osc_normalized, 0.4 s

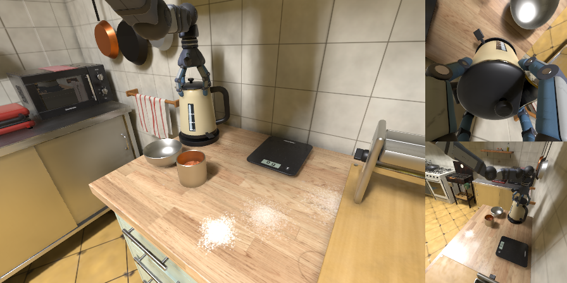R 494 235 214, 0 0 -100, 17 99 0, 112, tips 0 -65 147, 60 0 147, 1 63 147, -68 0 147. Base. Camera -92 -320 410, 68 56 -48, 61 -79 -6

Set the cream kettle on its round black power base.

[-0.005, 0.001, -0.066, 0.000, 0.000, 0.000, -0.29, 0.000, 0.000, 0.000, 0.000, 0.000, 0.000, 0.000, 0.000, 0.000, 0.000, 0.000, 0.000, 0.000, 0.000, 0.000]
